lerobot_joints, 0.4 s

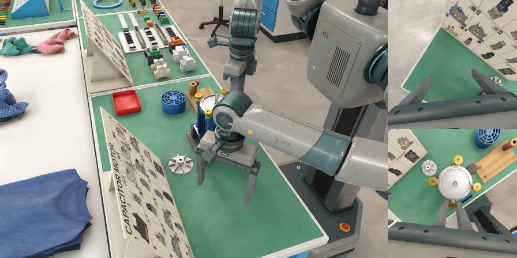R joints 145 -5 -137 105 153 -48 105, 495 47 1022, 0 1 -100, -72 -69 0, 24. L joints 97 47 -91 97 95 -93 -85, 631 292 949, 0 0 -100, 71 -71 1, 122. Torso joints 636. Base. Camera 878 769 1621, -24 -71 -66, -95 32 0
{"right_j1.pos": 144.8, "right_j2.pos": -5.1, "right_j3.pos": -136.9, "right_j4.pos": 104.9, "right_j5.pos": 153.0, "right_j6.pos": -47.9, "right_j7.pos": 104.5, "right_grip.pos": 18, "left_j1.pos": 96.8, "left_j2.pos": 46.7, "left_j3.pos": -90.9, "left_j4.pos": 96.9, "left_j5.pos": 94.8, "left_j6.pos": -93.1, "left_j7.pos": -84.8, "left_grip.pos": 95, "t1.pos": 635.6, "forward.pos": 0.0, "left.pos": 0.0, "turn_left.pos": 0.0}

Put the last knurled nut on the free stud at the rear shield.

{"right_j1.pos": 147.6, "right_j2.pos": -8.3, "right_j3.pos": -140.5, "right_j4.pos": 104.8, "right_j5.pos": 159.7, "right_j6.pos": -46.5, "right_j7.pos": 129.9, "right_grip.pos": 15, "left_j1.pos": 96.8, "left_j2.pos": 46.6, "left_j3.pos": -90.9, "left_j4.pos": 96.9, "left_j5.pos": 94.8, "left_j6.pos": -93.1, "left_j7.pos": -84.7, "left_grip.pos": 95, "t1.pos": 635.1, "forward.pos": -0.1, "left.pos": 0.2, "turn_left.pos": 0.0}
